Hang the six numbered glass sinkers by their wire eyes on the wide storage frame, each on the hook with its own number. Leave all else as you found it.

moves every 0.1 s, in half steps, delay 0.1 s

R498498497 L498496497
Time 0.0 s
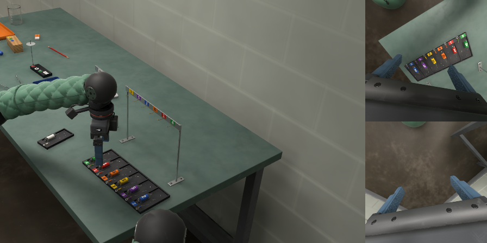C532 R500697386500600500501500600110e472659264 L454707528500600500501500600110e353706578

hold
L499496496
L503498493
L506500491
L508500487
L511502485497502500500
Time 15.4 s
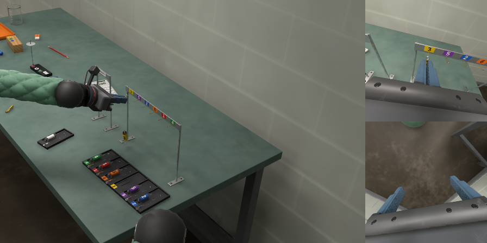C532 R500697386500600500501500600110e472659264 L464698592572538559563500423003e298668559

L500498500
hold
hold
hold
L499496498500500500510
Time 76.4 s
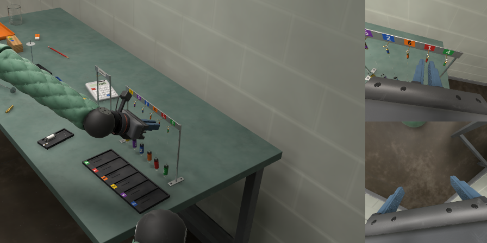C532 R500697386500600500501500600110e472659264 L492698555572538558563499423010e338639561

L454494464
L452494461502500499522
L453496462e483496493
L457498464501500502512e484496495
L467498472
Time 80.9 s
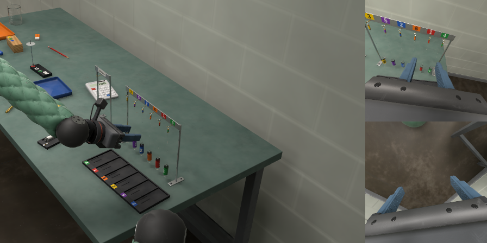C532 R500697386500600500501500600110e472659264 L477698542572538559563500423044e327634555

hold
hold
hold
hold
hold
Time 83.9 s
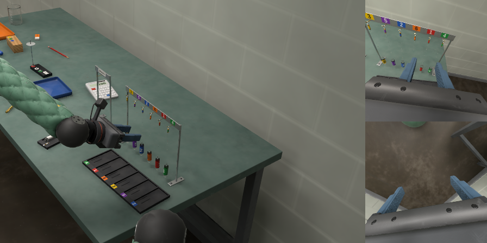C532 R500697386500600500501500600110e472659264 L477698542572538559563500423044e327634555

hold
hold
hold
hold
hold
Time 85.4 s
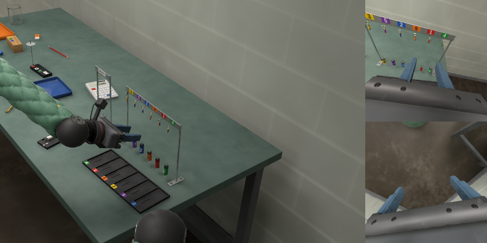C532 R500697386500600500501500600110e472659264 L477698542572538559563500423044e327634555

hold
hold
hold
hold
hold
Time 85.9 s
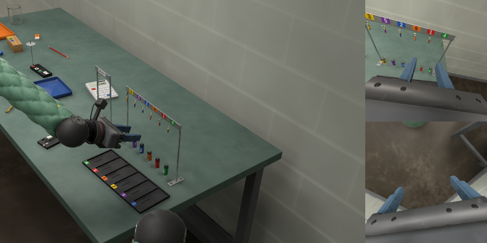C532 R500697386500600500501500600110e472659264 L477698542572538559563500423044e327634555

hold
hold
hold
hold
hold
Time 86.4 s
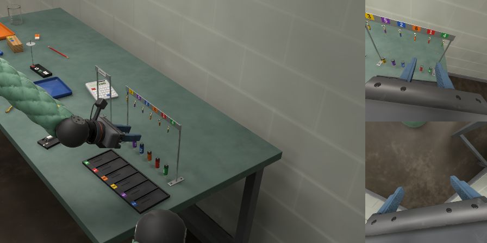C532 R500697386500600500501500600110e472659264 L477698542572538559563500423044e327634555

hold
hold
hold
hold
hold
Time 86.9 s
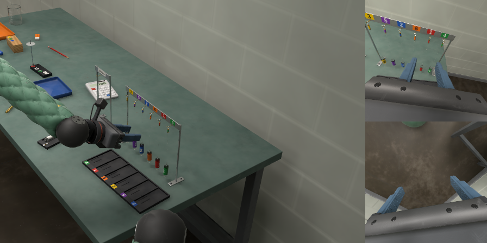C532 R500697386500600500501500600110e472659264 L477698542572538559563500423044e327634555

hold
hold
hold
hold
hold
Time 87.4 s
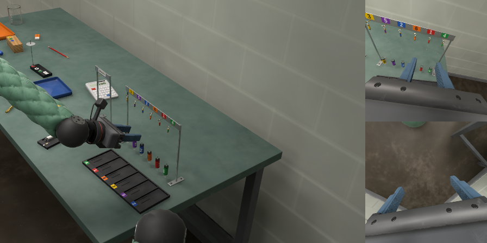C532 R500697386500600500501500600110e472659264 L477698542572538559563500423044e327634555

hold
hold
hold
hold
hold
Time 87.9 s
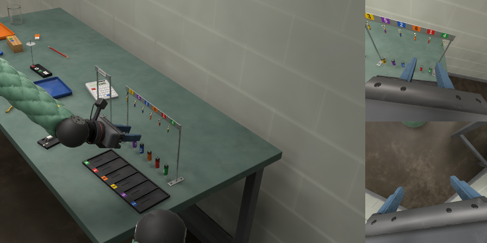C532 R500697386500600500501500600110e472659264 L477698542572538559563500423044e327634555

hold
hold
hold
hold
hold
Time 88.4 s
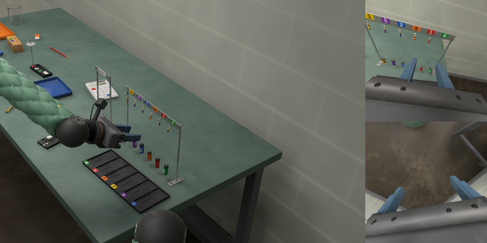C532 R500697386500600500501500600110e472659264 L477698542572538559563500423044e327634555

hold
hold
hold
hold
hold
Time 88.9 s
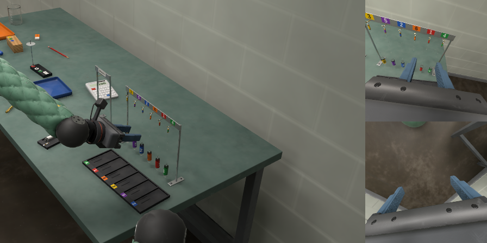C532 R500697386500600500501500600110e472659264 L477698542572538559563500423044e327634555

hold
hold
hold
hold
hold
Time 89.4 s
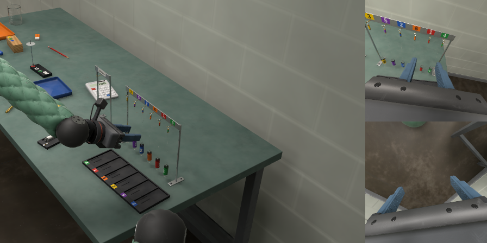C532 R500697386500600500501500600110e472659264 L477698542572538559563500423044e327634555

hold
hold
hold
hold
hold
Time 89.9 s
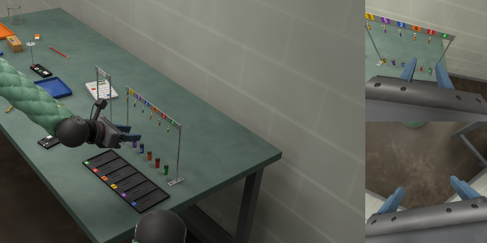C532 R500697386500600500501500600110e472659264 L477698542572538559563500423044e327634555

hold
hold
hold
hold
hold
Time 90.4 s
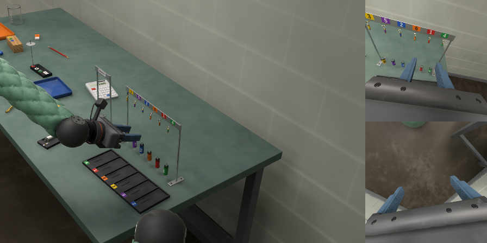C532 R500697386500600500501500600110e472659264 L477698542572538559563500423044e327634555

hold
hold
hold
hold
hold
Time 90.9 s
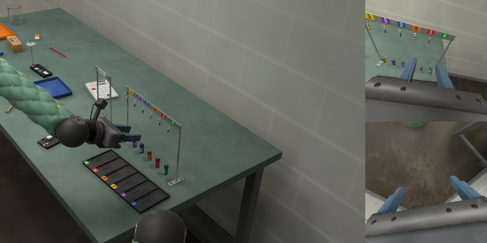C532 R500697386500600500501500600110e472659264 L477698542572538559563500423044e327634555

hold
hold
hold
hold
hold
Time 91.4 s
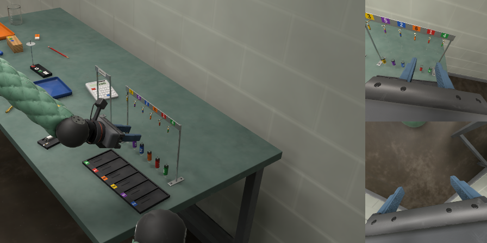C532 R500697386500600500501500600110e472659264 L477698542572538559563500423044e327634555

hold
hold
hold
hold
hold
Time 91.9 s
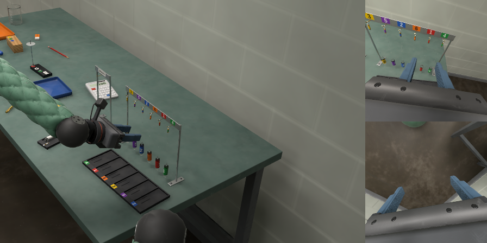C532 R500697386500600500501500600110e472659264 L477698542572538559563500423044e327634555

done
